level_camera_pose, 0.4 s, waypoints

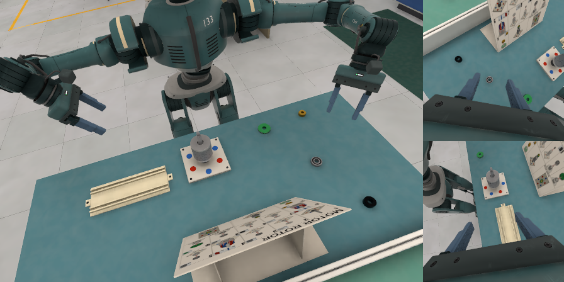R -369 437 446, 49 86 14, 29 -1 -96, 91. L 323 505 464, -26 87 -43, -85 0 53, 57. Base. Camera 1591, -9 79 61, 99 11 0
R408609362549586514529499404091 L581626366474587457415500553057 B500500500

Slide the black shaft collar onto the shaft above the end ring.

L597651344494581442401500511057
